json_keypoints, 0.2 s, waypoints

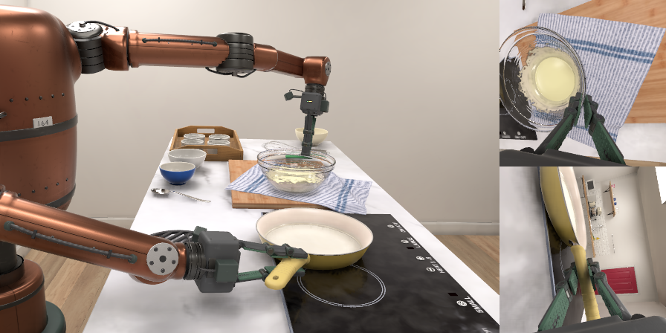R 684 284 53, 49 86 -14, -1 17 99, 21. L 325 849 112, 8 -22 -97, -32 92 -24, 8. Camera 1104 -350 450, -62 73 -27, 75 66 4
{"right": {"points": [624.3, 181.1, 70.5, 683.8, 280.5, 32.9, 683.5, 287.4, 73.8]}, "left": {"points": [315.5, 875.8, 228.7, 320.5, 861.6, 108.9, 329.4, 836.2, 115.4]}}

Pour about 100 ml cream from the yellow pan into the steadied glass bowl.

{"right": {"points": [624.2, 180.6, 78.5, 683.5, 282.2, 52.9, 683.5, 285.3, 72.8]}, "left": {"points": [315.0, 875.1, 228.8, 321.1, 857.2, 109.9, 327.5, 838.5, 114.8]}}
